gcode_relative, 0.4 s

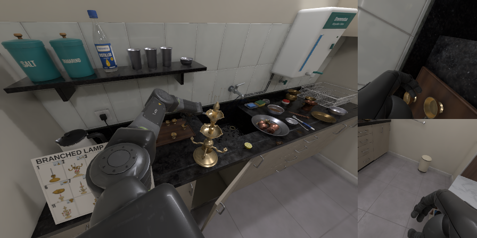R 97 -732 221, 9 32 -94, 96 -27 0, 19, tips 15 30 124, 23 64 125, 7 64 125, -10 40 66, -22 39 59. L 466 651 75, -31 17 -94, -47 -88 0, 45, tips 15 -17 124, 24 -77 125, 7 -77 125, -10 -40 66, -21 -39 59. Base. Head 57 38. Camera 37 72 666, 43 66 -62, 84 -54 0

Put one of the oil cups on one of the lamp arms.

T1 G91 G1 X-0.3 Y-0.1 Z0.0
T2 G91 G1 X-3.2 Y-2.0 Z-16.6 A-0.7 B-0.3 C0.1 S45.6
